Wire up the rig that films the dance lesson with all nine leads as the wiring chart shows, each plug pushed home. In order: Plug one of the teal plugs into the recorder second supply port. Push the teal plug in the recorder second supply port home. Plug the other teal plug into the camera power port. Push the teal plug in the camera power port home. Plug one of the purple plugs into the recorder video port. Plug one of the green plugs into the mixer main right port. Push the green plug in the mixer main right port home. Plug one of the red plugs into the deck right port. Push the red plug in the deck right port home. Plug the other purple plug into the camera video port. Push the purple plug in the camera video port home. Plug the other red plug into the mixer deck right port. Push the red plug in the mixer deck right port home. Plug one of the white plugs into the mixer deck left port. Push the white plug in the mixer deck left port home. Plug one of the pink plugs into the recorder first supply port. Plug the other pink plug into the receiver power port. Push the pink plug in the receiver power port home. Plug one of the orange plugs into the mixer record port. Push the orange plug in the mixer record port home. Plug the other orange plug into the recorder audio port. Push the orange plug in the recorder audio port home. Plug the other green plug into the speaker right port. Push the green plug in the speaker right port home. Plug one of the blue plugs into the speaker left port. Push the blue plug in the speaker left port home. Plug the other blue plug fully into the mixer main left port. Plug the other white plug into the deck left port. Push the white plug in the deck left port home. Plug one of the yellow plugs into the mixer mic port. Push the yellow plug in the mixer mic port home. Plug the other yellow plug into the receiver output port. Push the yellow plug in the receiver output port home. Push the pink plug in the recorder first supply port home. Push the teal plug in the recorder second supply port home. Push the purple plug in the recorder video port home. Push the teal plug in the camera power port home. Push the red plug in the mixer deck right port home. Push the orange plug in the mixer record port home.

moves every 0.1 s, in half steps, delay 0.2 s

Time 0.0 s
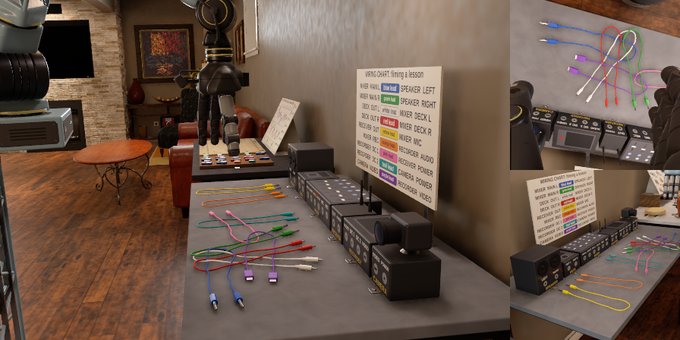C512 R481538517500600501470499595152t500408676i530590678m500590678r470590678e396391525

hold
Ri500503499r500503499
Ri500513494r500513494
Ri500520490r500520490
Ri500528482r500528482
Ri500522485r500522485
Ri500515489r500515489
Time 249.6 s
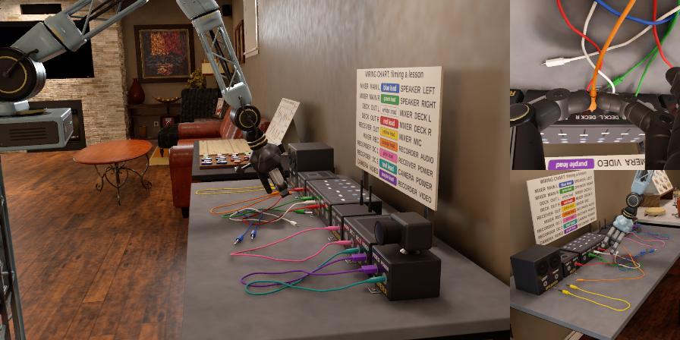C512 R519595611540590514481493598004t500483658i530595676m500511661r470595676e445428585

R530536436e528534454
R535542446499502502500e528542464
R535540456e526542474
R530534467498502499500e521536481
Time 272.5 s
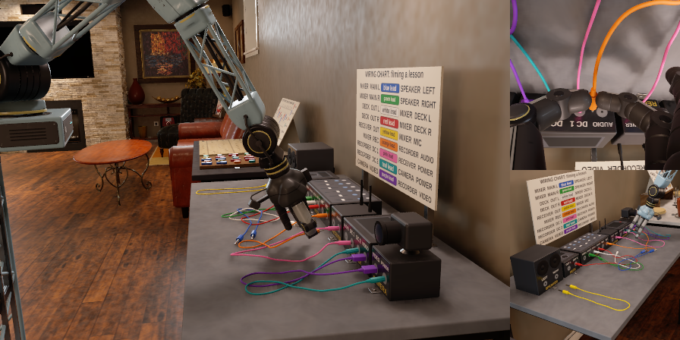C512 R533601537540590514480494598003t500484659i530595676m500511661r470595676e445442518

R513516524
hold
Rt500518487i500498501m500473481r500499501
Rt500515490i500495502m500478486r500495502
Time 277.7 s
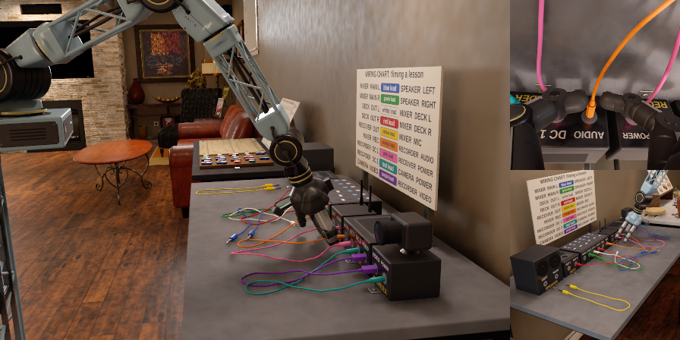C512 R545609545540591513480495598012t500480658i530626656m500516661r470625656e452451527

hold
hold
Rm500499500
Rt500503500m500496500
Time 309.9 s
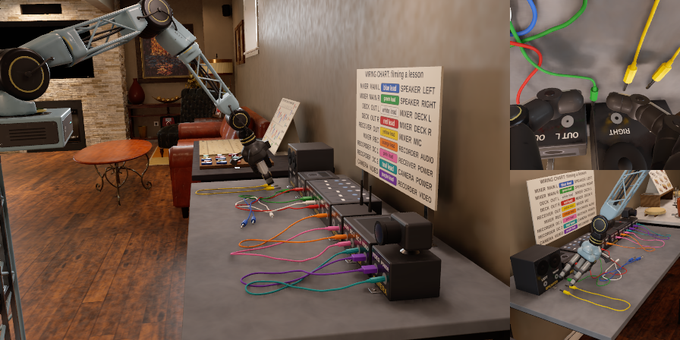C512 R513604701540590516486488598025t500475658i530625656m500523660r470625657e416457659

hold
R500496500501500498500
hold
R500500500
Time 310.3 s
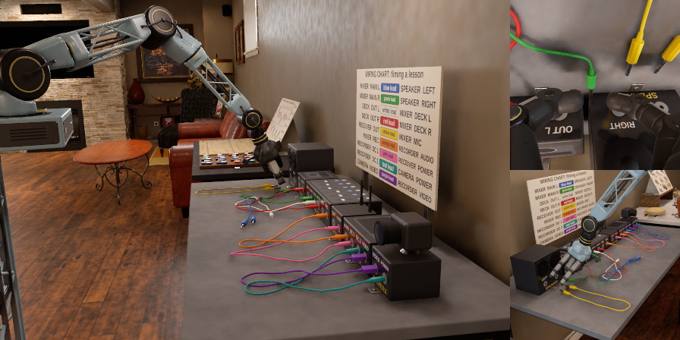C512 R521604703540590516487488598025t500475658i530625656m500523660r470625657e417461659

hold
R501500498
hold
R503500500
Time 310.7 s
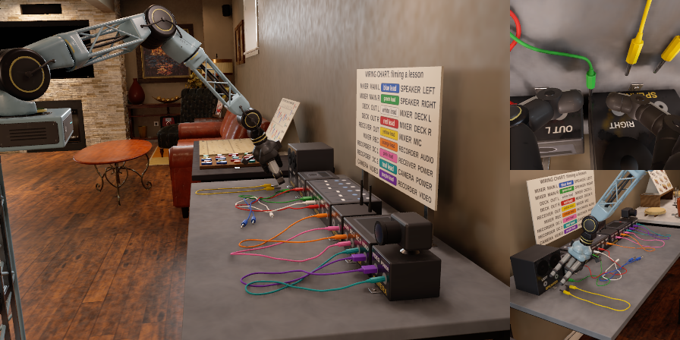C512 R521604703540590516487488598025t500475658i530625656m500523660r470625657e417460659

hold
hold
hold
R503522500500502500500
R506544499500504500500
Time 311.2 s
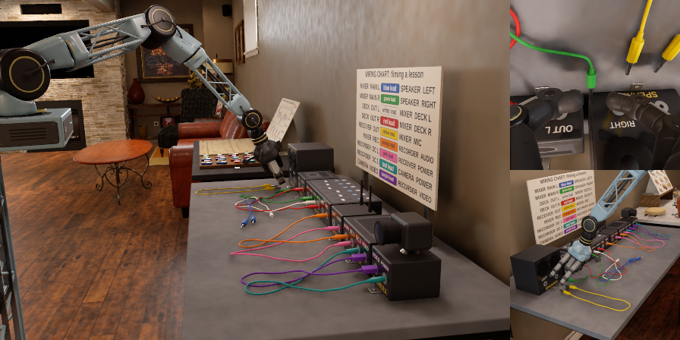C512 R521604703540590516487488598025t500475658i530625656m500523660r470625657e418461659

R506550499500504500500
R504538501
R501528498
R500524497
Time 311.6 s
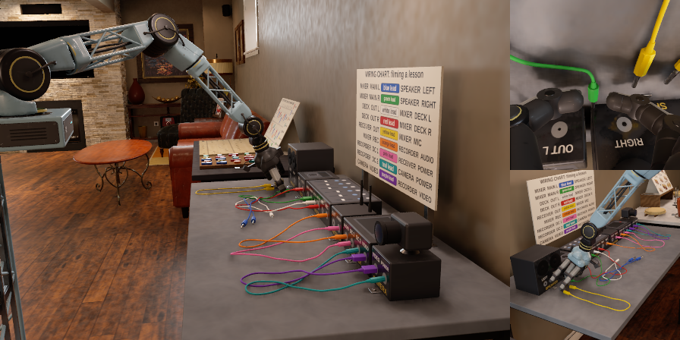C512 R522613703541590515490488599025t500475658i530625656m500523660r470625657e419469660

R498514499
hold
hold
R502504504t500500501m500498500
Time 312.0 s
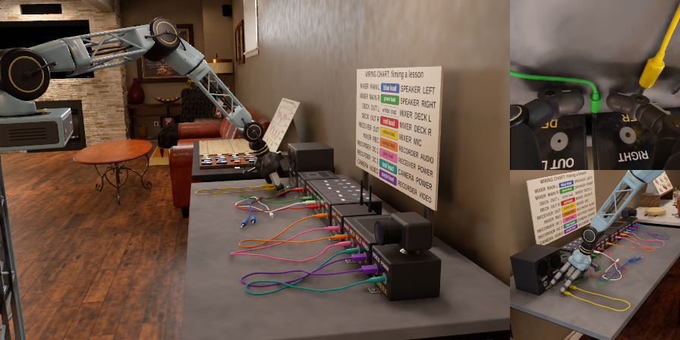C512 R522616702541590515490488599025t500475657i530625656m500523660r470625657e420471660

R503504507t500503501m500495500
Rm500495500
Rt500503501m500495500
R499504502t500503501m500495500
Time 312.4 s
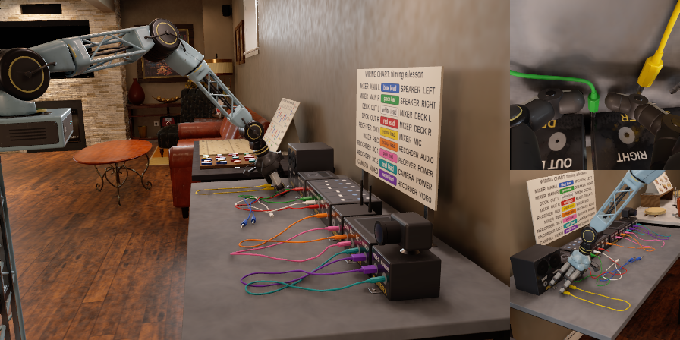C512 R523616703541590515490488599019t500477657i530625656m500520660r470625657e420471661

Rt500503501m500495500
Rt500503501m500495500
Rt500503501m500495500
Rt500499501m500498500
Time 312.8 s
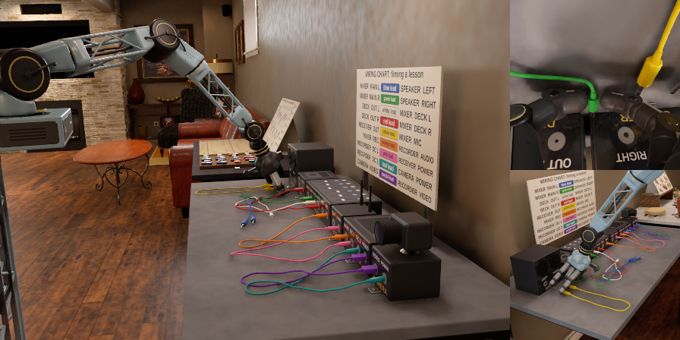C512 R523616703541590515490488599011t500480657i530625656m500514660r470625657e420471661

R499502502t500501499i500497503m500495497r500498502
R499498502t500503499i500495504m500494497r500496504
R500492500i500494505r500494505
R500482500t500503499r500496503
R500476500t500504499i500496503m500495498
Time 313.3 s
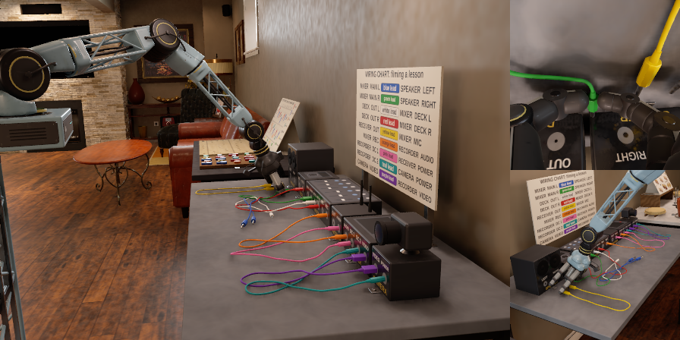C512 R522615704541590515490488599008t500481658i530622659m500512660r470623659e419471661

R500476500t500504498i500495504m500494497r500495504
R500478500500502500500t500505498i500493505m500493497r500493505e488488506
R500484500t500505497i500493505m500492496r500492506e488492506
Rt500506497i500493505m500491496r500493505e495498504
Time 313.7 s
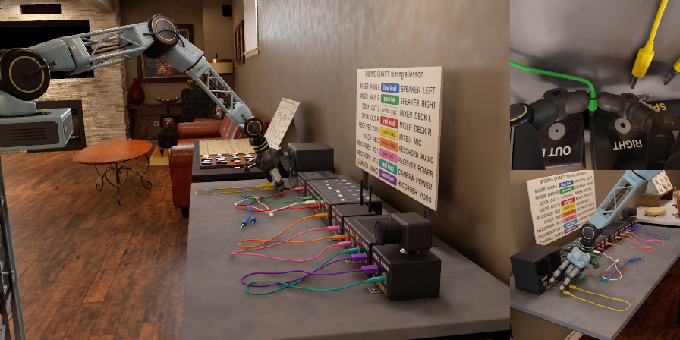C512 R522611703541590515490488599007t500481658i530616663m500512660r470617663e418467661

Ri500494504m500490495r500494504
Rt500507496i500494504r500494504
Rt500508496i500494503m500489494r500495503
R488484506498498499500i500495503m500488494r500495503
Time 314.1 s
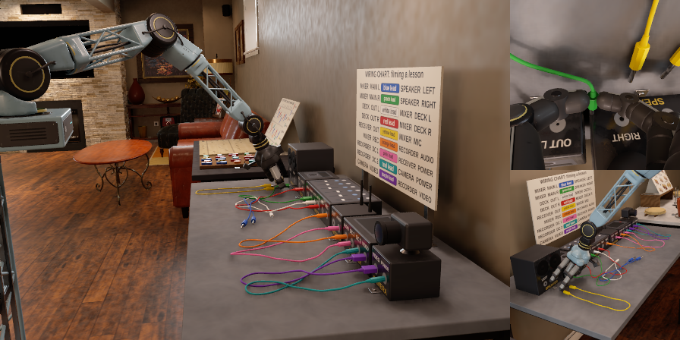C512 R522610704541590515490488599007t500481658i530609669m500512661r470609669e418467661

R469454520496496499500i500495503m500487493r500496502
R444448531494496498500t500509495i500496502m500486492r500496502
R423474534493496500500i500496502r500496502
R442510530493496500500t500510494m500485491
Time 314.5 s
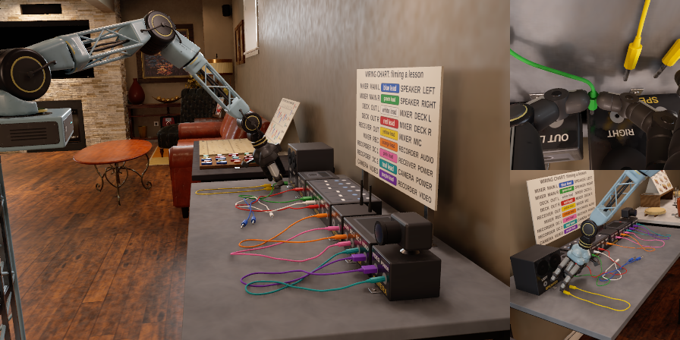C512 R518604706541590515488489599007t500482658i530602673m500512661r470603672e411461664

R489532534493496500500i500501500m500484491r500499501
R518536527t500511494m500483490
R515522513497498500500t500510494i500498501m500485491r500498501
R505502503r500497501
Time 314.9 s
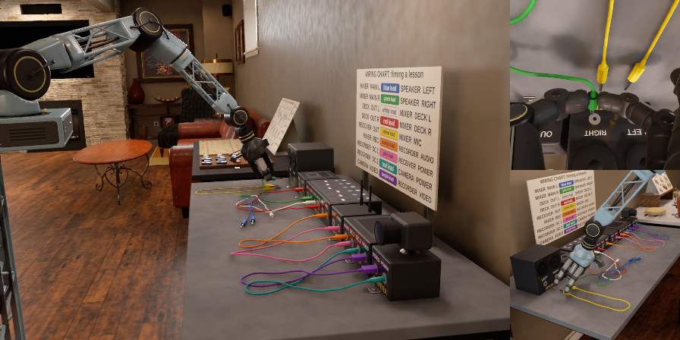C512 R510606713541591511486494599007t500482658i530601674m500512661r470601674e405467670

Ri500496502
Ri500496502r500496501
hold
hold
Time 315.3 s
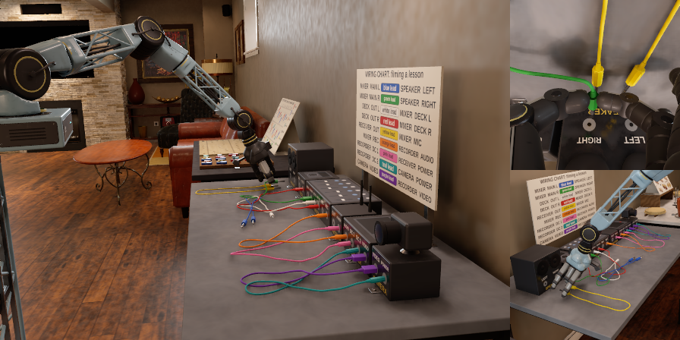C512 R511608714541591511485495599007t500482658i530598675m500512661r470598675e405468670

R523492499500500497500e502510501
R542488500501502496500e507518500
R542494503
R532500503501500498500
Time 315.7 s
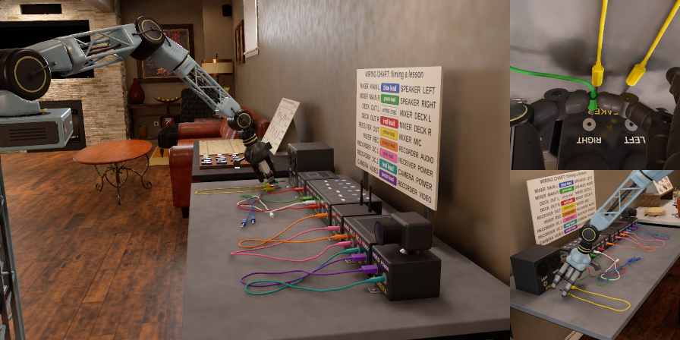C512 R515607714542590511485495599007t500482658i530596676m500512661r470595676e406470670

R522504503
R515506503501500498500
R507504500
hold
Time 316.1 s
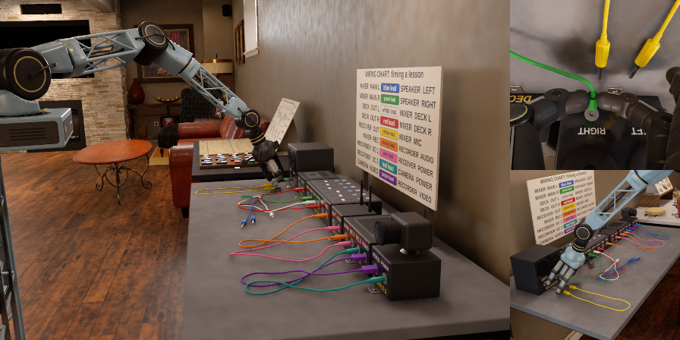C512 R521607715543590511485495599007t500482658i530595676m500512661r470595676e409474669

hold
hold
hold
hold
R500498500
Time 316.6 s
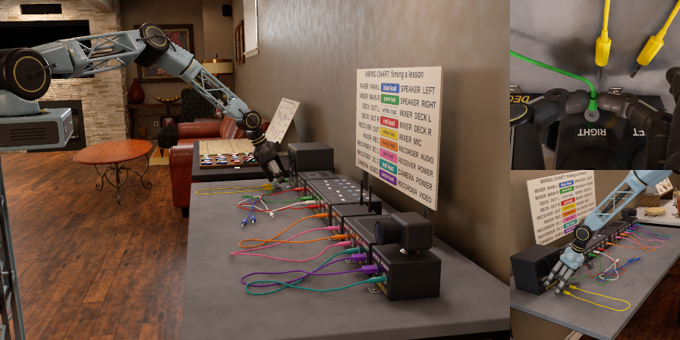C512 R521607715543589511485495599007t500482658i530595676m500512661r470595676e409474669

hold
R500498500
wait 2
R507498500
R513498502
R518498503
R516500501
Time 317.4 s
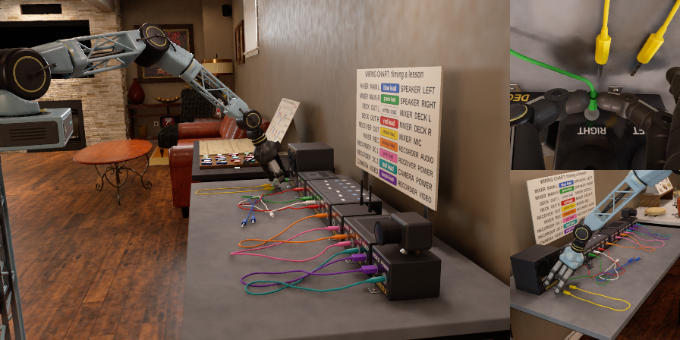C512 R523607715543589511485495599007t500482658i530595676m500512661r470595676e409475669

R512498501t500511494i500499500m500484491r500500501
Rt500513492m500481489
Rt500515491m500478486
R503500500t500516490m500476484
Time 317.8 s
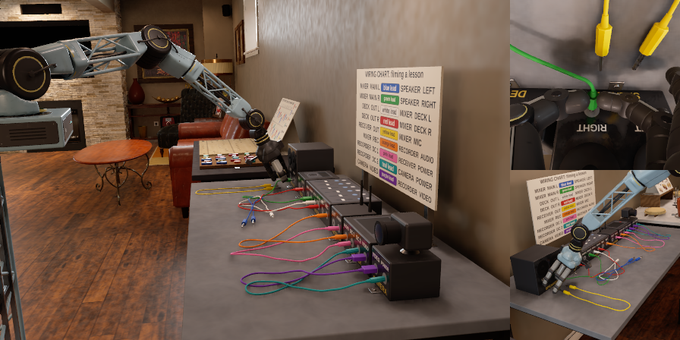C512 R525607715543589511486495599007t500482658i530594676m500512661r470595676e411476668

Rt500513492m500480488
R501500498t500505497m500493496
R498500499t500499500m500500501
Rm500501500
R497500498t500498500
R491502499499496502500t500498500m500502500
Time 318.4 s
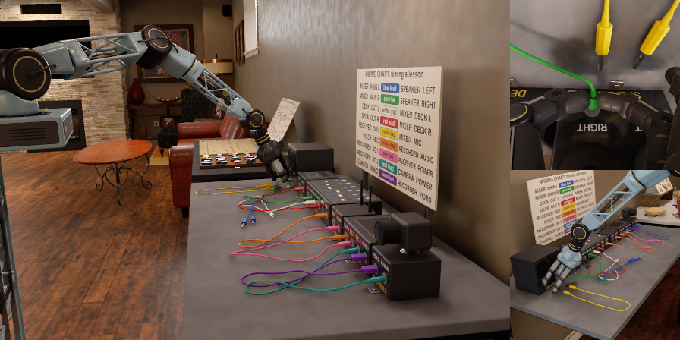C512 R525607715543589511486494599007t500481658i530594676m500512661r470595677e411476668

R484504499499494502500m500502500
R485510497500492503500t500500499i500507497m500503500r500507496
R490512498499492504500t500502500i500518490m500502499r500517491
R494510498i500520489r500517490
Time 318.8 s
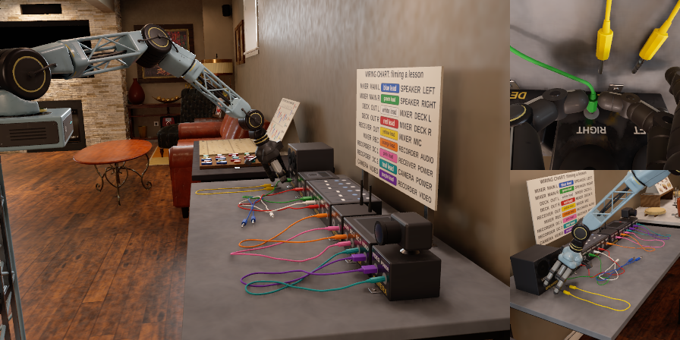C512 R523608715542590512483495598011t500480658i530594676m500514661r470595677e411474667

R498504499i500518488r500516490
Ri500514490r500512491
Rt500501500i500510492r500512491
Rr500508493
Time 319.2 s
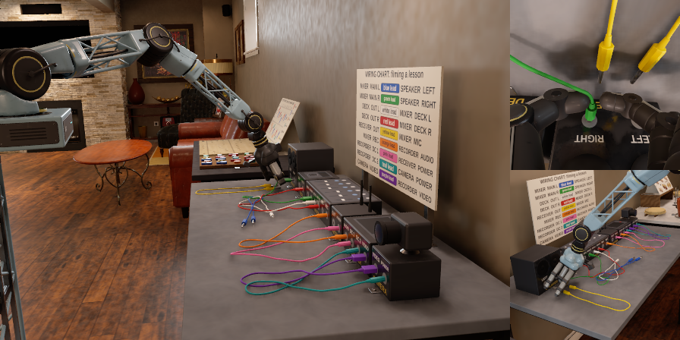C512 R521609715540591513480495598011t500482658i530616664m500516660r470614666e412474667

hold
Rt500503500i500501499m500496500r500502498
R498500499t500505500m500495500
Rm500495500
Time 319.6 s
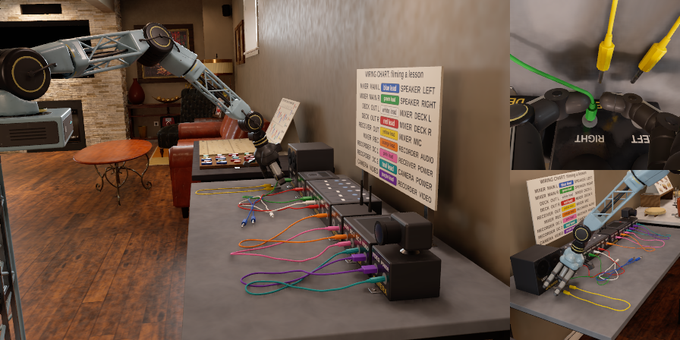C512 R522609715540591513480495598010t500482658i530624657m500516660r470621660e413474667

Rt500505500m500494500
Rt500504500m500494500
Rt500505499m500499499
R504498501t500503497m500494496
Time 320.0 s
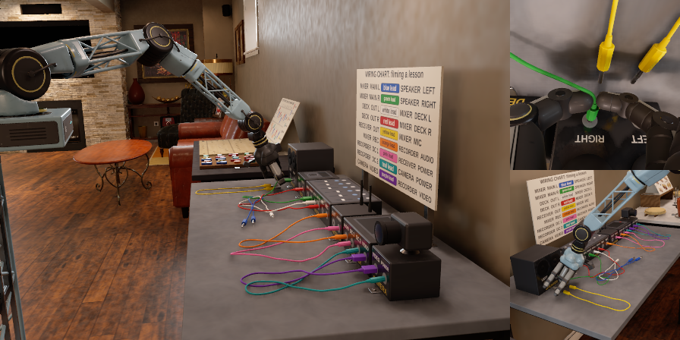C512 R521609715540591513480495598001t500486659i530623659m500511661r470622660e412474667

R510500500t500509494i500498501m500485491r500499500
R516500501t500513491i500495505m500477486r500496503
R519498501t500516489i500492507m500473482r500493506
R523496502t500517488i500492506m500472480r500494504
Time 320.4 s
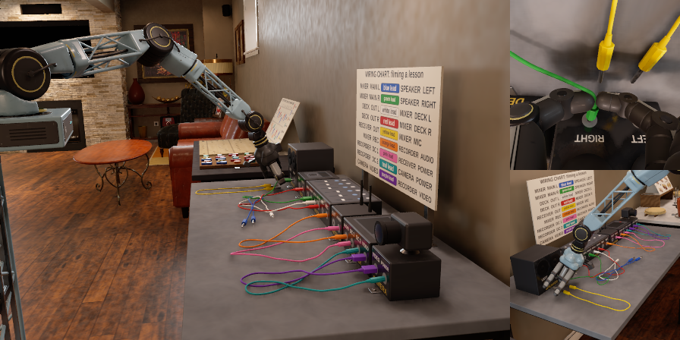C512 R522609715540591513480495598000t500487658i530620661m500510660r470619662e413475666

R526496501t500518488i500492506m500471479r500495503
R527496500i500493505r500496503
R520498499i500495504r500492505
Ri500498501
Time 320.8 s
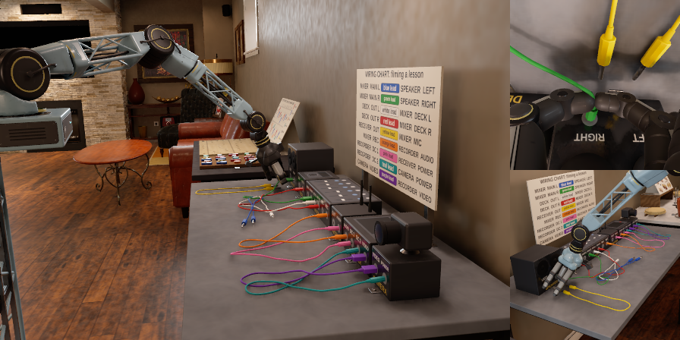C512 R525609715540591513480495598000t500488657i530611668m500508659r470610668e415477666

R509498501r500497502
Rr500497501
R512496501
R517496500
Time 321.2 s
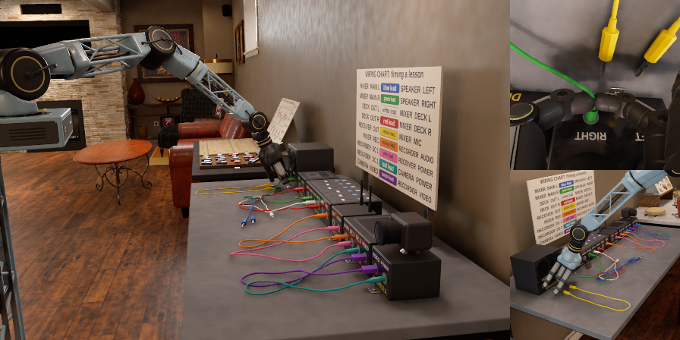C512 R525609715540591513480495598000t500488657i530604673m500508659r470605672e415477666

R519496501r500496502
R517494500i500505497r500494503
hold
R517498500
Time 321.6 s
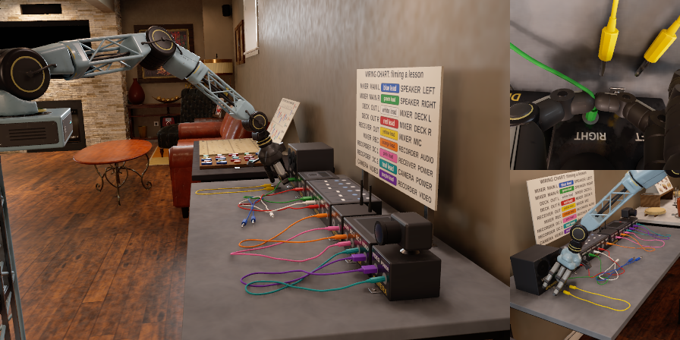C512 R525609715540591513480495598000t500488657i530603673m500508659r470601674e415477666

hold
Rr500498501
hold
R517496500
